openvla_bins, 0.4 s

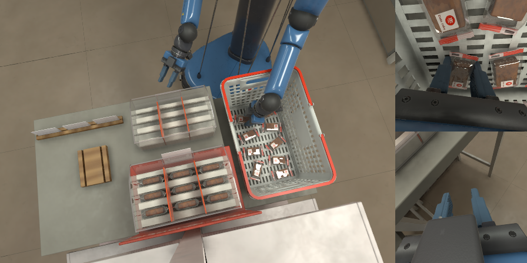R -138 -214 1173, -44 80 39, -83 -53 15, 36. L 230 -54 1248, -21 25 94, -4 96 -27, 35. Base. Camera 1210, 0 -27 -96

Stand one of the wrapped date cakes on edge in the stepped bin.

137 132 108 143 129 106 97 128 124 115 128 128 128 92 128 128 128
